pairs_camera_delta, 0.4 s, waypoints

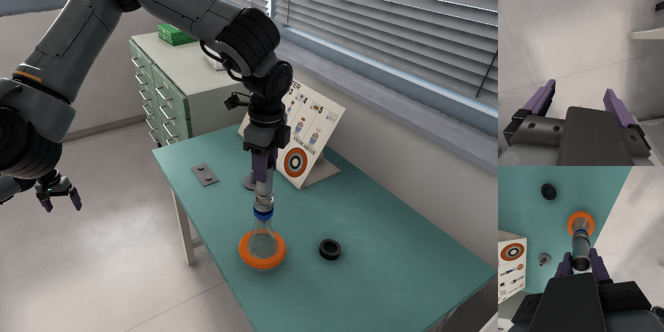R 34 8 686, 1 78 62, -49 55 -68, 35. L -675 148 1176, 1 78 62, 100 -5 5, 94. Base. Camera 1478, -1 -78 -62

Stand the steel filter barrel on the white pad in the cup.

R: position x=+0 y=+4 z=+4 rotation rx=+0.0 ry=+0.0 rz=+0.0 grip=-35 | L: position x=+0 y=+0 z=+0 | base forward=+0 left=+0 turn_left=+0.0
